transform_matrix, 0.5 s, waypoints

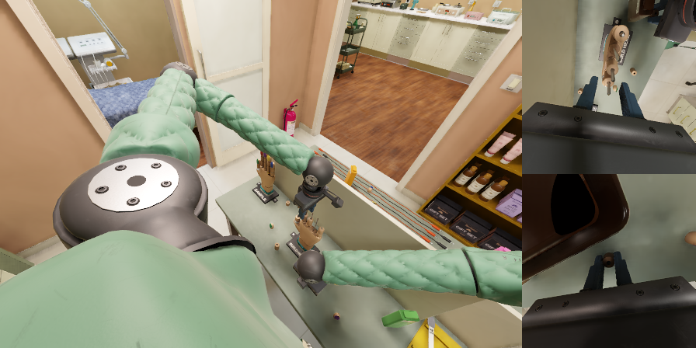R 391 159 845, 14 0 -99, 0 -100 0, 19. L 488 304 1043, 0 0 -100, -100 0 0, 38. Base. Head 53 46. Camera 112 72 1677, 41 55 -73, 80 -60 0
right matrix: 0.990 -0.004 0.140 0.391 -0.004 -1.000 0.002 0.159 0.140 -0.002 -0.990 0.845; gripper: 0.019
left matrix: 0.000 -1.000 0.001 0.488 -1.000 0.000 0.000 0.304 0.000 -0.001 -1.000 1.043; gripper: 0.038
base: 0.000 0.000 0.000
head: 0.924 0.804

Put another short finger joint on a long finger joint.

right matrix: 0.925 -0.357 0.128 0.378 -0.353 -0.934 -0.050 0.164 0.138 0.001 -0.990 0.975; gripper: 0.000
left matrix: 0.000 -1.000 0.000 0.537 -1.000 0.000 0.000 0.307 0.000 0.000 -1.000 1.166
head: 0.923 0.802
